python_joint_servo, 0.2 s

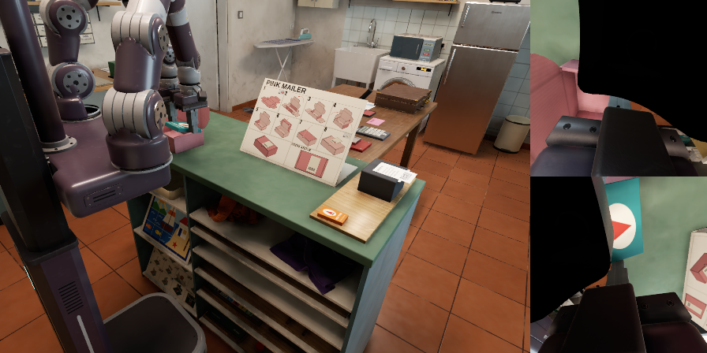R joints -39 29 7 110 -1 35 -50, 353 45 143, -1 -2 -100, 100 0 -1, 0. L joints -5 8 25 121 -2 26 -83, 350 167 143, 1 1 -100, -100 0 -1, 0. Torso joints 779. Base. Camera -219 -823 551, 64 59 -50, 69 -72 4
right.servo_j([-0.678, 0.499, 0.117, 1.926, -0.016, 0.617, -0.879])
right.gripper.move(0.000)
left.servo_j([-0.088, 0.136, 0.435, 2.110, -0.032, 0.451, -1.456])
left.gripper.move(0.000)
torso.move(0.779)
base.move(0.000, 0.000, 0.000)

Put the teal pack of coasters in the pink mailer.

right.servo_j([-0.679, 0.497, 0.116, 1.924, 0.000, 0.609, -0.891])
left.servo_j([-0.090, 0.135, 0.434, 2.111, -0.007, 0.450, -1.476])
base.move(-0.001, 0.009, 0.000)
